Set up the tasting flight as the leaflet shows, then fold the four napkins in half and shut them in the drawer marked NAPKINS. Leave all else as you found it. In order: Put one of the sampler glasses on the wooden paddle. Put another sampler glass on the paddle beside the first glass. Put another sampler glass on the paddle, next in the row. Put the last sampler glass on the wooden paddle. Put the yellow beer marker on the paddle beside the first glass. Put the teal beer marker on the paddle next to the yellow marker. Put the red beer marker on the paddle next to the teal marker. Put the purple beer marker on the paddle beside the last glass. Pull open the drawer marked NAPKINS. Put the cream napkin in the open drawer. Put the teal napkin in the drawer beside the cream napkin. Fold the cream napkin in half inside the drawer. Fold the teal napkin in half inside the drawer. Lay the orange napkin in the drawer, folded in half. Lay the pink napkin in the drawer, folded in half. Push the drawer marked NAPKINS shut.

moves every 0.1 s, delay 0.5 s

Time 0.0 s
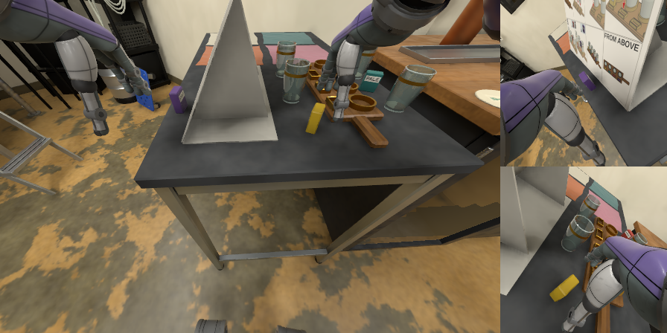C548 R541541330500600500508500600096t515488623i521606624m504606625r487607622e605518278 L453537317500600500492500400096t515512623i521394624m504394625r487393622e387521268 E505549

hold
E509496
E532486
E565472
E599457
E625446
E638440
E637441
E621448
E591460
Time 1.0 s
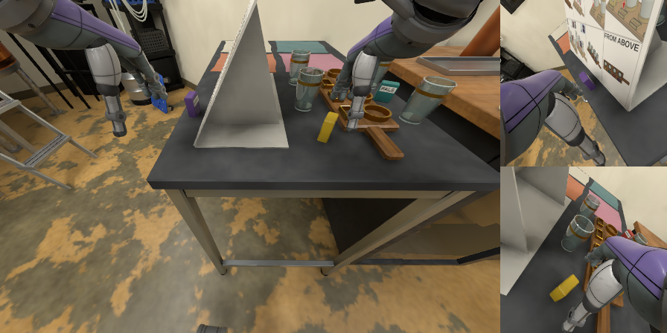C545 R555542323500600500523500597096t515488623i521606624m504606625r487607622e611519261 L466538323500600500477500403096t515512623i521394624m504394625r487393622e394522285 E513545

E555476
hold
hold
hold
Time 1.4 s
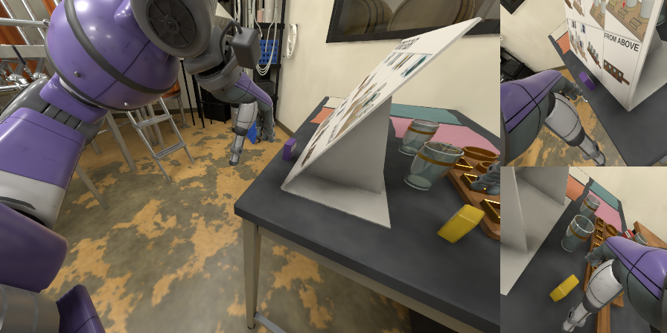C532 R591545287500600500566500575096t515488623i521606624m504606625r487607622e610522206 L512542329500600500434500425096t515512623i521394624m504394625r487393622e430526329 E542533

hold
hold
hold
E498500
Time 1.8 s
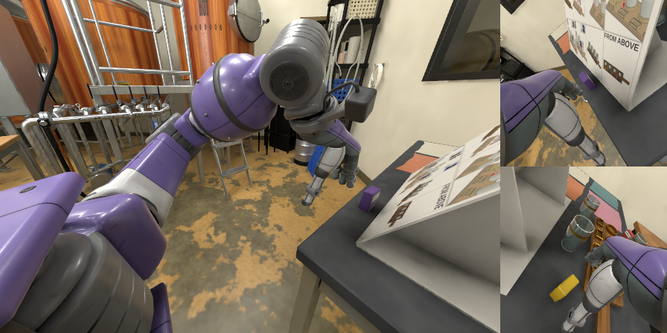C525 R603548257500600500586500551096t515488623i521606624m504606625r487607622e597524174 L542544321500600500414500449096t515512623i521394624m504394625r487393622e464528347 E560525

E487500
E466500
E438500
E408500
E382500
E359500
E341500
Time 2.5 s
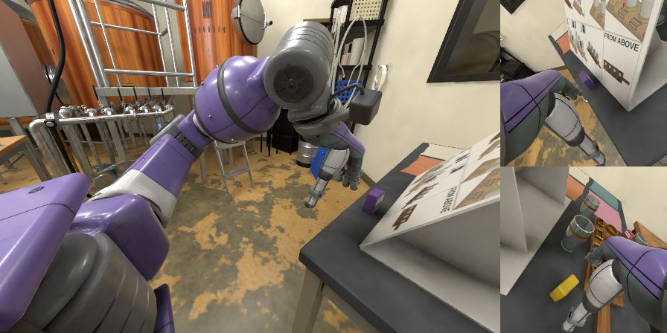C524 R603548257500600500586500552096t515488623i521606624m504606625r487607622e597524174 L541544321500600500414500448096t515512623i521394624m504394625r487393622e463528346 E559525

E330500
E325500
E324500
E331500
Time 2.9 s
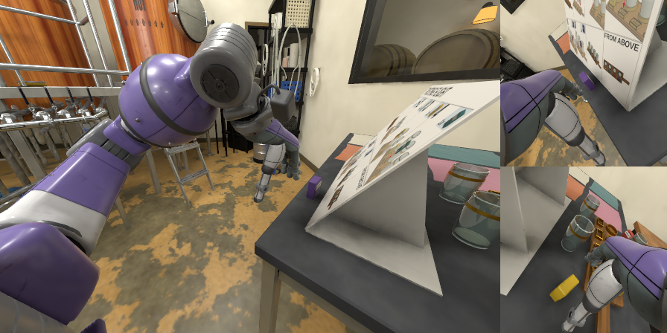C524 R590548287500600500565500576096t515488623i521606624m504606625r487607622e611524207 L511544328500600500435500424096t515512623i521394624m504394625r487393622e429528328 E541525

E346500
E365500
E389500
E417500
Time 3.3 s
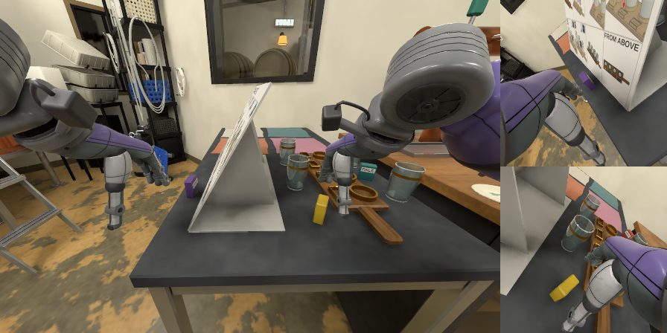C524 R536548330500600500502500600096t515488623i521606624m504606625r487607622e603524281 L449544311500600500498500400096t515512623i521394624m504394625r487393622e386528258 E501525

E447500
hold
hold
hold
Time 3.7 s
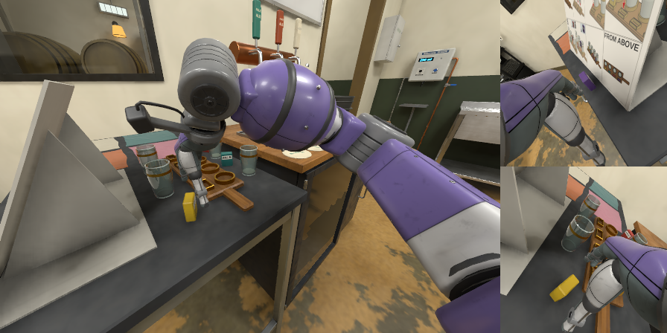C524 R467548328500600500438500579096t515488623i521606624m504606625r487607622e550524332 L412544259500600500562500421096t515512623i521394624m504394625r487393622e396528178 E462525

hold
hold
hold
L494496499502503500500
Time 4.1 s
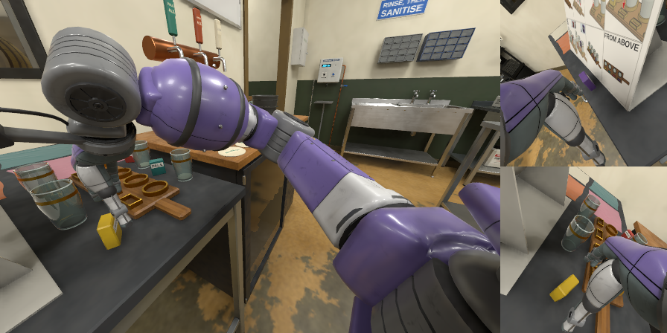C524 R442548314500600500419500558096t515488623i521606624m504606625r487607622e520524341 L408544231500600500581500442096t515512623i521394624m504394625r487393622e416528150 E446525

L486490498504506500500
L478485497506509500500
L472481497508512500500
L469479497509514501500
L468478497509514501500
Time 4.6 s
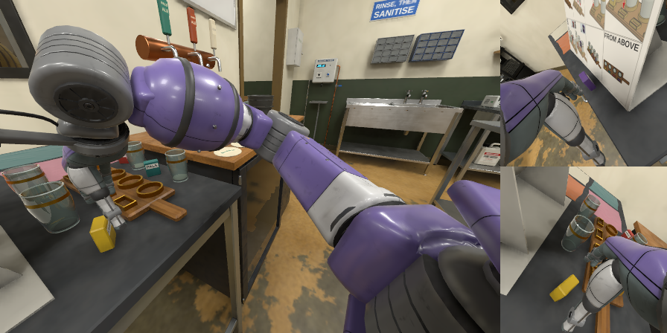C524 R441548313500600500418500557096t515488623i521606624m504606625r487607622e519524341 L408544230500600500582500443096t515512623i521394624m504394625r487393622e417528148 E445525

L468479497509513501500
L469479497509513500500
L469479497509514500500
L468478496509514501500
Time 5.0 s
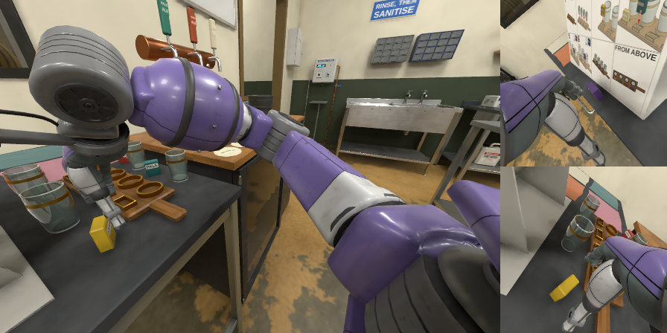C524 R441548313500600500418500557096t515488623i521606624m504606625r487607622e519524341 L398537229501600509573506431096t515512623i521394624m504394625r487393622e419529144 E445525

L468479497509514501500
L468480497509514501500
L467480497509514500500
L468479497508513500500
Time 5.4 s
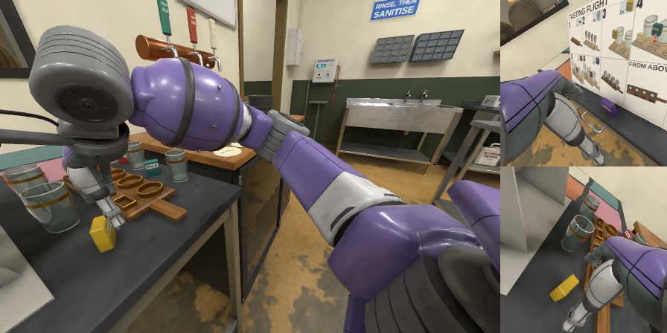C524 R441548313500600500418500557096t515488623i521606624m504606625r487607622e519524341 L385528228504598521558515420096t515512623i521394624m504394625r487393622e420530143 E445525

L469480497508513501500
L470481498508512501500
L475485498506510501500
L481488499504508501500
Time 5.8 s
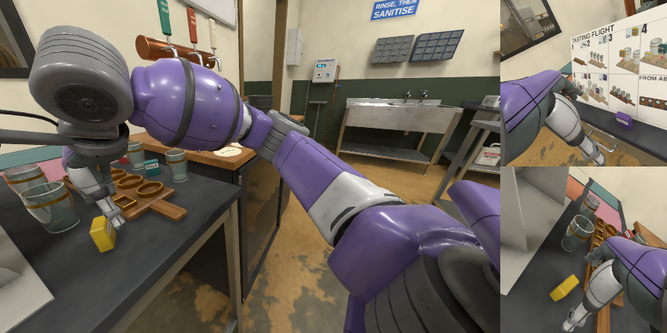C524 R441548313500600500418500557096t515488623i521606624m504606625r487607622e519524341 L372519227509594533540527412096t515512623i521394624m504394625r487393622e416530150 E445525

L489493499502504500500
hold
hold
hold
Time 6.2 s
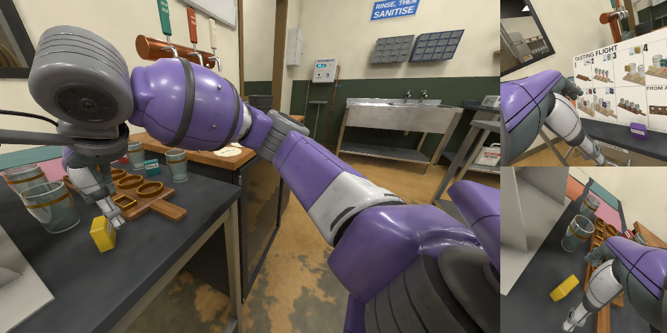C524 R441548313500600500418500557096t515488623i521606624m504606625r487607622e519524341 L359511227516589542523538410096t515512623i521394624m504394625r487393622e410523166 E445525

hold
E514502
E541505
E576510
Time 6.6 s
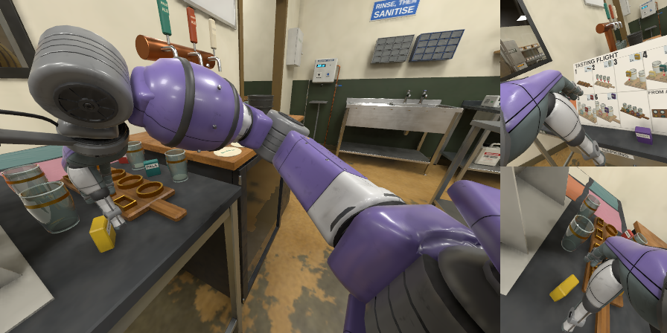C524 R441548313500600500418500557096t515488623i521606624m504606625r487607622e519524341 L356508226518588544518541410096t515512623i521394624m504394625r487393622e410513177 E445525

E604514
E616516
E607514
E579511
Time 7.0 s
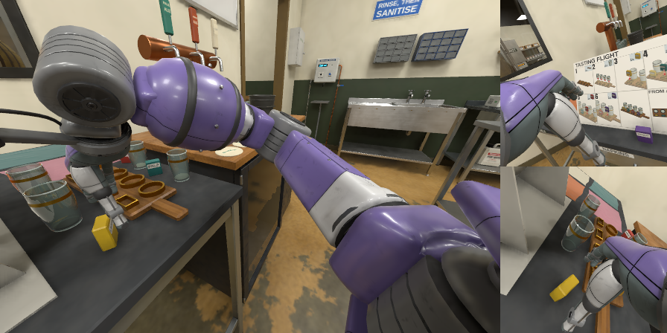C525 R445547316500600500421500561096t515488623i521606624m504606625r487607622e524524341 L356508233520588542514540410096t515512623i521394624m504394625r487393622e408513182 E448525

hold
hold
hold
hold
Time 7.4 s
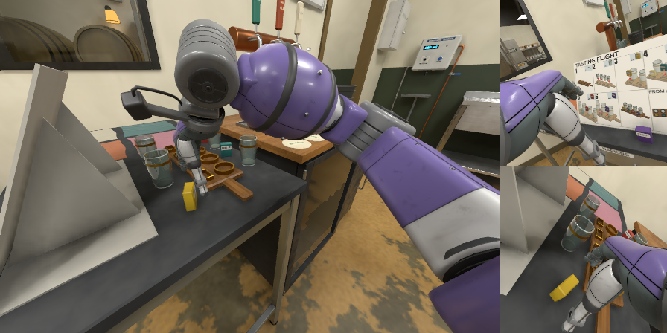C528 R486546333500600500454500589096t515488623i521606624m504606625r487607622e568523322 L370507297536588530474540412096t515512623i521394624m504394625r487393622e395512228 E473529

hold
hold
hold
L503504496499498501500
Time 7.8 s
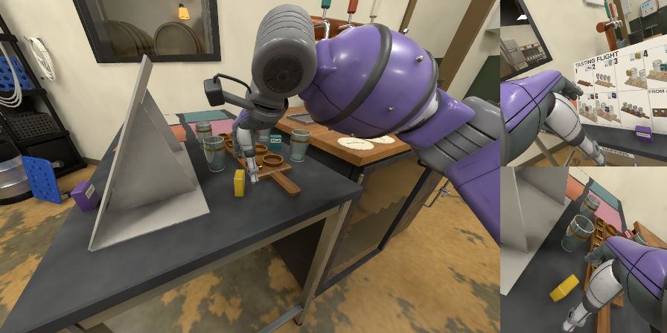C529 R501546335500600500468500595096t515488623i521606624m504606625r487607622e581523311 L381507317540588524461540417096t515512623i521394624m504394625r487393622e396512245 E482530

L507509491498494502500
L511515484495490504500e475533459
L516518480494488504500e478526453
L519521478493487504500
L519522477493486504500
L518521478493486505500
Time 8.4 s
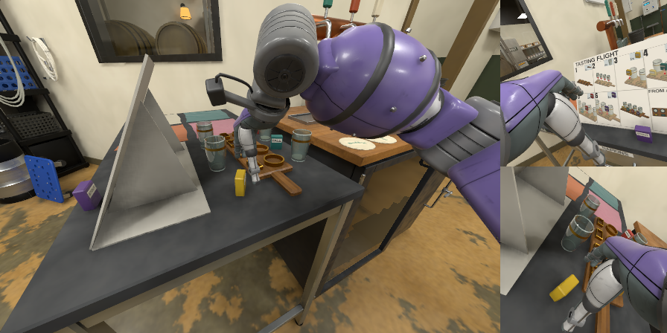C529 R502546335500600500468500595096t515488623i521606624m504606625r487607622e581523311 L383508315538589524463538415096t515512623i521394624m504394625r487393622e392518240 E482530

L517522478493486505500
L517522479493486505500
L517521479493486504500
L517520479493487504500
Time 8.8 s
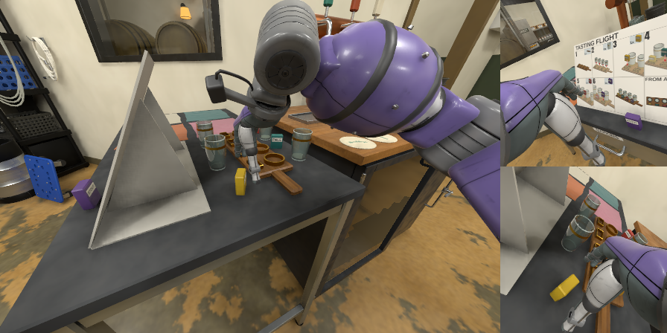C529 R502545335500600500468500595096t515488623i521606624m504606625r487607622e581522311 L389515308529593522476529408096t515512623i521394624m504394625r487393622e385525225 E482530

L517521479492487505500
L517521479492487505500
L517521480493487505500
L517522479493486505500
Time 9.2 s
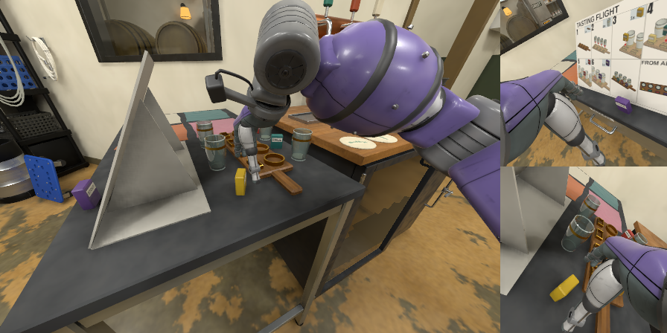C529 R502545335500600500468500595096t515488623i521606624m504606625r487607622e581522311 L396525297516597517496517402096t515512623i521394624m504394625r487393622e383529208 E482530

L517521480493487504500
L513517484494489503500
L509512489495492503500
L505506494
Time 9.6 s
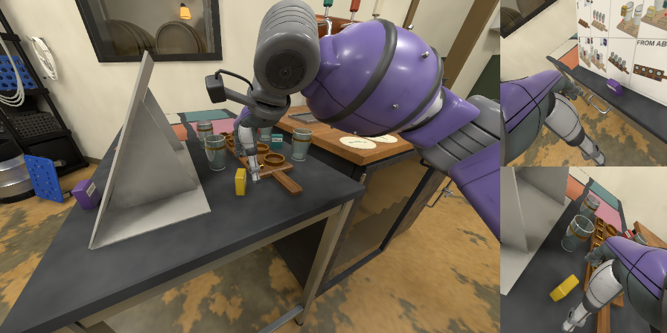C529 R502545335500600500468500595096t515488623i521606624m504606625r487607622e581522311 L402533289508599510512508401096t515512623i521394624m504394625r487393622e383529202 E482530

L502502498
hold
hold
Re501498499 L500499500e500497498
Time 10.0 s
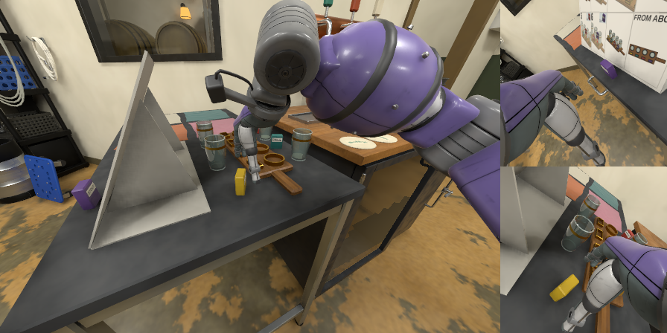C529 R502545335500600500468500595096t515488623i521606624m504606625r487607622e581522311 L408541282501600502530501405096t515512623i521394624m504394625r487393622e384530199 E482530

R500497500 L500497500e500495499
R500492499e499496499 L500492499e500494500
R500488499e498493499 L501488499e500491502
R500483500e499488498 L501483500e500486501
R501478500e498484497 L500478500e500485503
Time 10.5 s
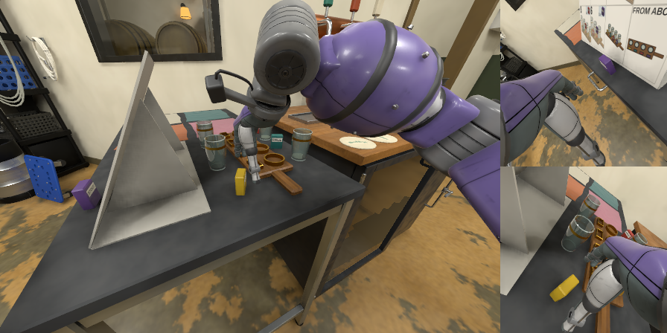C529 R502545335500600500468500595096t515488623i521606624m504606625r487607622e581522311 L409542280500600500531500405096t515512623i521394624m504394625r487393622e384530200 E482530

R501480499e498486497 L500480500501500500500e500488504
R500483500501500500500e498487497 L500484500e501489503
R499483500e499484497 L500483500e501486502
R499481500e500482496 L500481500e501483501
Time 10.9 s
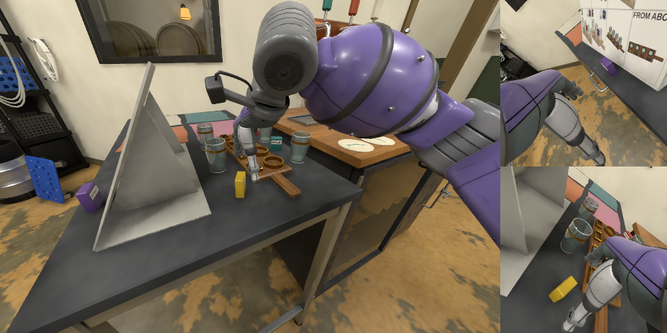C529 R501545336500600500468500595096t515488623i521606624m504606625r487607622e580523311 L409542281500600500531500405096t515512623i521394624m504394625r487393622e383530201 E482530

R500480500e499481497 L500479500e502483503
R500478500e499480497 L500479500e502481503
R500478500e500480497 L500479500e502481503
R500481500e500481497 L500480500e501482501
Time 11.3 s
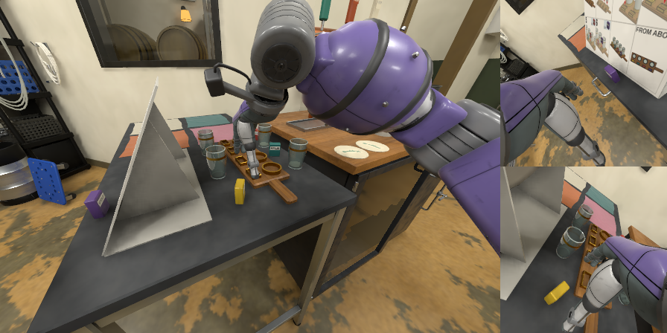C529 R501544338500600501468499595096t515488623i521606624m504606625r487607622e579523312 L408541283500600501531501405096t515512623i521394624m504394625r487393622e383531204 E482530

R500481501e500481497 L500481500e502483503
R500481500e500481497 L500481500e501483502
R500482500e500483498 L500483500e501485501
R500482500e499484498 L500482500e501486503
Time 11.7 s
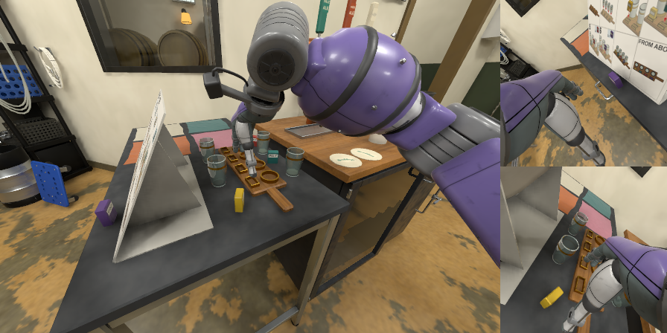C529 R500544340500600501469499595096t515488623i521606624m504606625r487607622e578525313 L407541285500600501531501405096t515512623i521394624m504394625r487393622e383534207 E482530

R500483500e499484498 L500482500e501486503
R500484500e500485498 L500484500e501486501
R500483500e500483498 L500483500e501485502
R500482500e500483498 L500483500e501485502
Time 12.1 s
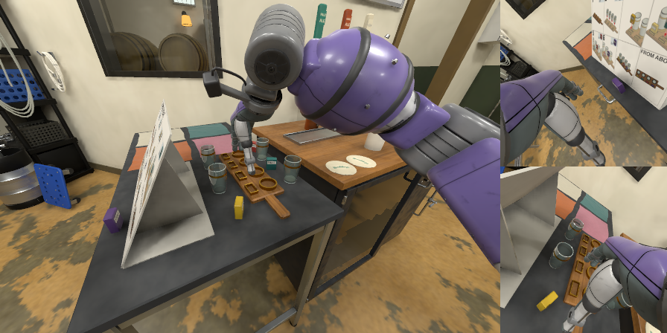C529 R499544342500600501468499595096t515488623i521606624m504606625r487607622e577524314 L407541287500600501531501405096t515512623i521394624m504394625r487393622e382534210 E482530

R500484500e499485498 L500484500e501487502
R500485500e500486498 L500485500e502486501
R500480500e500481498 L500480500e501483502
R500481500e500481497 L500481500e502483501
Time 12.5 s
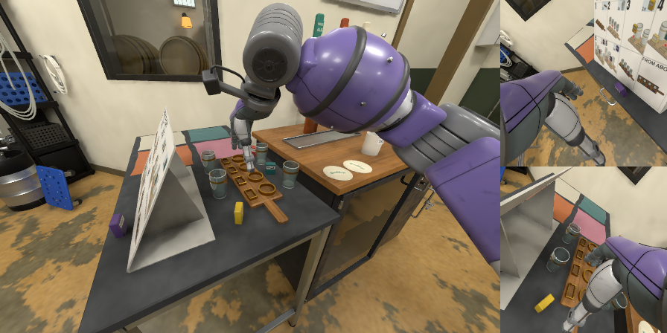C529 R499544343500600501469499595096t515488623i521606624m504606625r487607622e576524314 L406541289500600501531501405096t515512623i521394624m504394625r487393622e382535212 E482530

R500479500e500480497 L500480500e502482503
R500477500e500478497 L500478501e502480502
R500476500e500476496 L500476500e502479502
R500476500e500475496 L500475500e502479502
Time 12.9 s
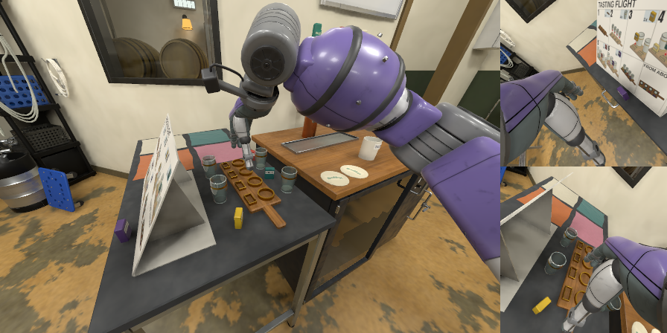C529 R498544344500600501468499595096t515488623i521606624m504606625r487607622e576526315 L406541290500600501531501405096t515512623i521394624m504394625r487393622e382537214 E482530

R500477500e500475495 L500477500e502479502
R500482501e500480496 L500481500e502483501
R500487501e501483496 L500486500e502485499
R500491500499500500500e501486496 L500491501e502487497
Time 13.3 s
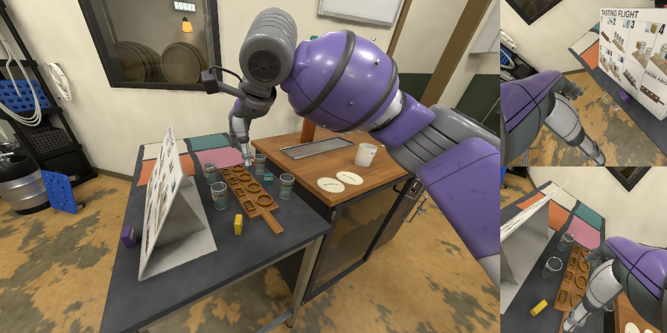C529 R498544347500600501469499595096t515488623i521606624m504606625r487607622e575525316 L405541293500600501531501405096t515512623i521394624m504394625r487393622e382537218 E482530

R500498500 L500498501499500500500e502494500
R500501501 Le501500502
R500501501
R500499500
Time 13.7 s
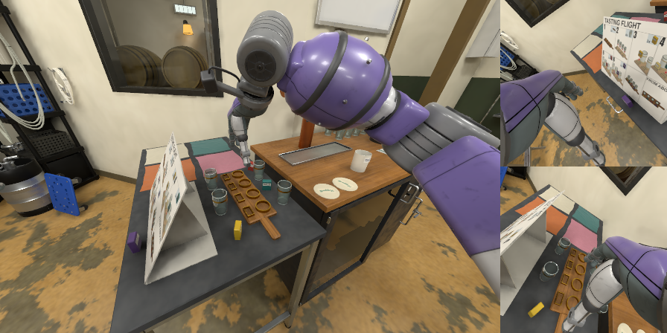C529 R497545350500600501469499595096t515488623i521606624m504606625r487607622e574525317 L404541295500600501531501405096t515512623i521394624m504394625r487393622e382539221 E482530

L500498499
hold
R499499499
R497501498499499502500
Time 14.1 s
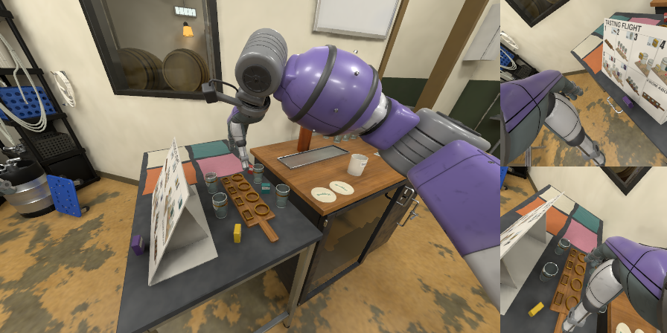C529 R496548351500600500468500595096t515488623i521606624m504606625r487607622e574528318 L404545297500600500531500405096t515512623i521394624m504394625r487393622e382542222 E482530

R494504496497499504500
R490507494494499506500
R485509491491498508500e498503501
R480512488489498511500e501504500
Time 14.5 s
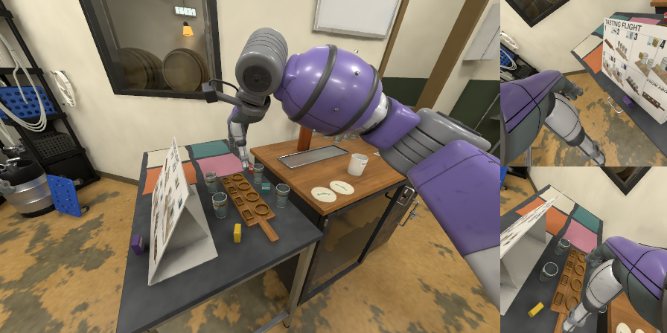C529 R496548351500600500469500595096t515488623i521606624m504606625r487607622e574528318 L404545297500600500531500405096t515512623i521394624m504394625r487393622e382542222 E482530

R478512484486499513500e501506500
R475511480483499516500e502508500
R472511478480500518500e500511501
R470508476477501520500e502511500
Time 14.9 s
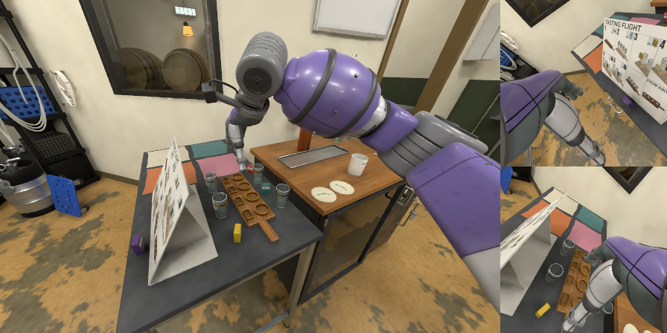C529 R494549350495600496467503595096t515488623i521606624m504606625r487607622e574529318 L404544297500600500531500405096t515512623i521394624m504394625r487393622e382542222 E482530

R468503474473503522500e501512500
R468498474469506524500e501513500
R469493477465508525500e501516500
R470488481461510525500e502517499
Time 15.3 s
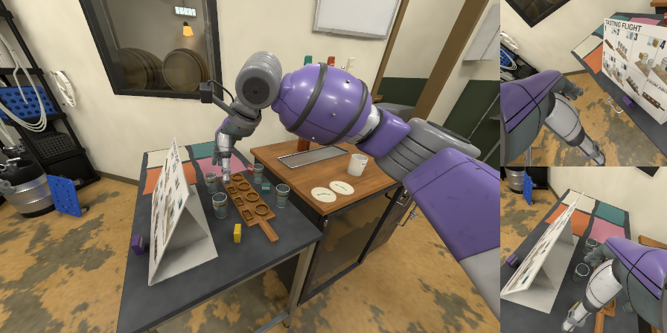C529 R482555341475593472463517591096t515488623i521606624m504606625r487607622e574533318 L404545297500600500531500405096t515512623i521394624m504394625r487393622e382542222 E482530

R471485488457512524500e500518499
R474475498453517526500e502516498
R481470510449520525500e503514498 L500500500
R489466520445522523500i500499500e504510498
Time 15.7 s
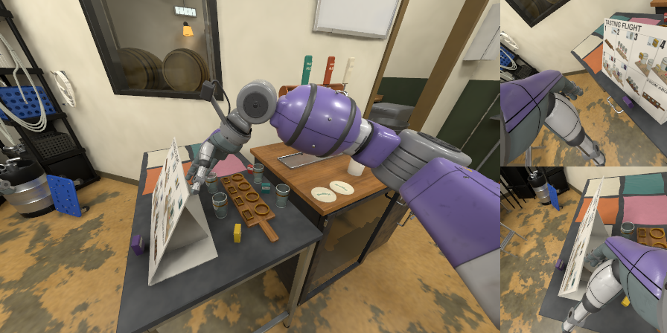C529 R468553330446562443459540582096t515488623i522607624m504606625r487607622e574538318 L404544297500600500531500405096t515512623i521394624m504394625r487393622e382542222 E482530

R495465527442522521500e506507497
R501466527442520519500
R506470526444516517500i500501500
R511475526443514518500
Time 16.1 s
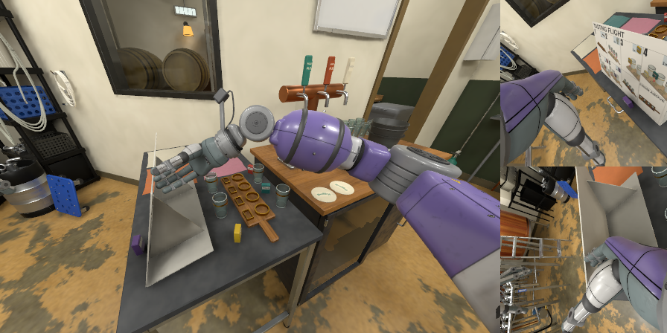C529 R457545325425508435455566560096t515488623i521606624m504606625r487607622e575543318 L404545297500600500531500405096t515512623i521394624m504394625r487393622e382542222 E482530

R514480526443512519500
R516488525443510520500
R517494524444509520500e507496498
R519501523443509522500e508493498
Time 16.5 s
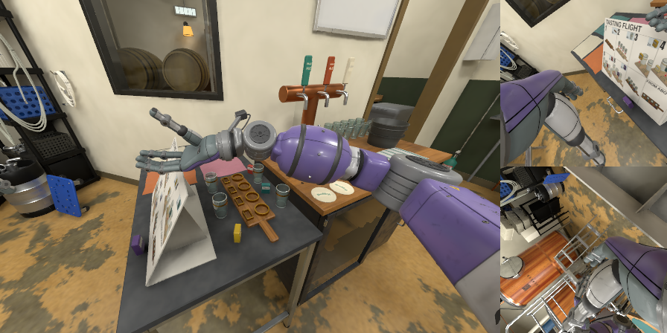C529 R454527338419442489441581507096t515488623i521605624m504606625r487607622e577546317 L404545297500600500531500405096t515512623i521394624m504394625r487393622e382542222 E482530

R521506521443509524500e509493497
R522512518444509525500e508495497
R522517514447510526500e507495497
R523521511449511527500e507496497
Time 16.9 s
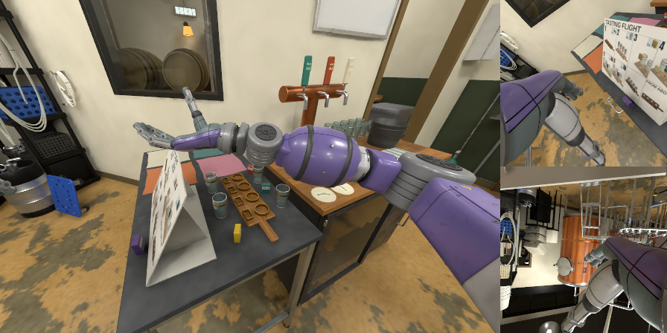C529 R459520350437438546423553466096t515488623i521606624m504606625r487607622e580545316 L404545297500600500531500405096t515512623i521394624m504394625r487393622e382542222 E482530

R524523508450513528500e507495497
R526527506451516529500e507496497
R530528508452520528500e506494497
R535530513455524523500e506494497
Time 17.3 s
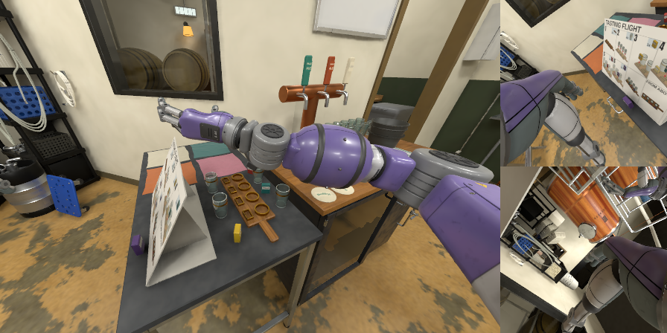C529 R470525362462487592410482461096t515488623i521606624m504606625r487607622e584542315 L404544297500600500531500405096t515512623i521394624m504394625r487393622e382542222 E482530

R535528517462524513500e502494499
R530520518471519502500e499494501
R525516515476513495500e495495503
R520511510479507492500e495496503
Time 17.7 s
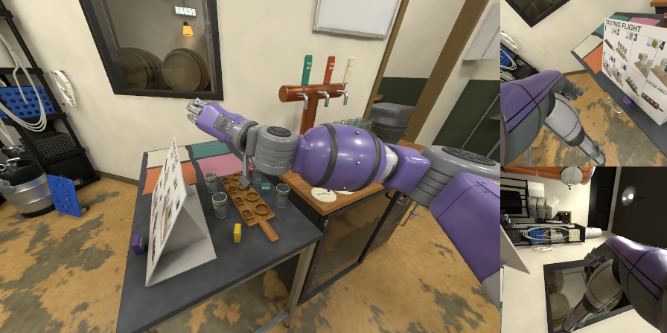C529 R481537365476542588425435510096t515488623i521606624m504606625r487607622e587540313 L404544297500600500531500405096t515512623i521394624m504394625r487393622e382542222 E482530

R517509506479503492500e494496503
R514506501480500494500e496496502
R511505497482498496500e498496501
R509502494483497497500e498497501
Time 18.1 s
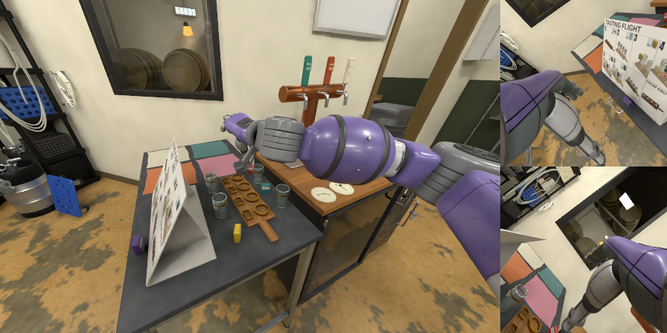C529 R495549371490578562446444563096t515488623i521606624m504606625r487607622e587538313 L404545297500600500531500405096t515512623i521394624m504394625r487393622e382542222 E482530

R506500492484496498500
R504499491486495499500
R503498491488495500500
R502497491490495500500
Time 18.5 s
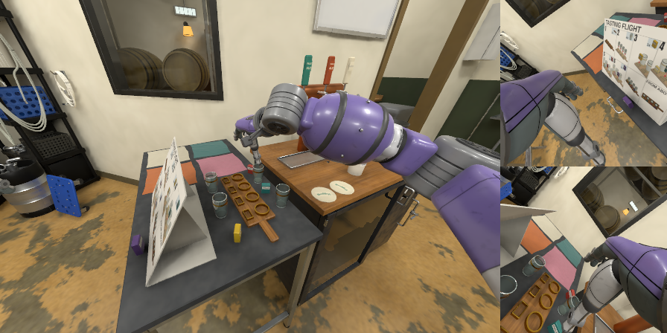C529 R503553371501593536444471577096t515488623i521606624m504606625r487607622e585536314 L404544297500600500531500405096t515512623i521394624m504394625r487393622e382542222 E482530

R501496492491495500500
R501496493492495501500
R501497494494496501500
R501498496496497501500
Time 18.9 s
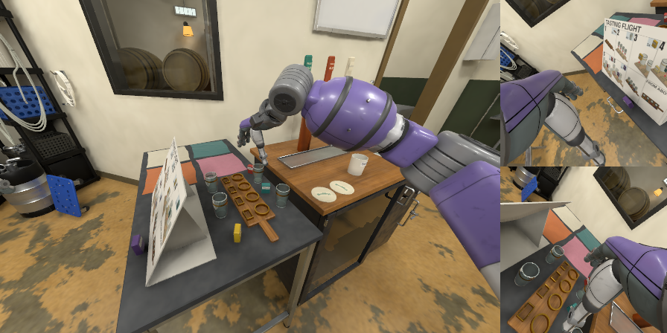C529 R505554368502598517439488578096t515488623i521606624m504606625r487607622e585535314 L404544297500600500531500405096t515512623i521394624m504394625r487393622e382542222 E482530

R500499498
hold
R500500500
hold
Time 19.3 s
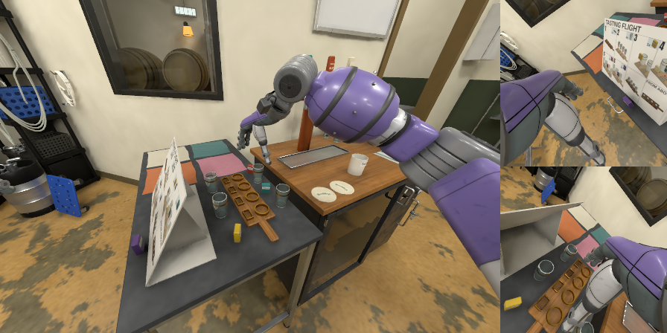C529 R506552364500600503433498574096t515488623i521606624m504606625r487607622e584534314 L404544297500600500531500405096t515512623i521394624m504394625r487393622e382542222 E482530

hold
B501499501
B506495505
B514489511
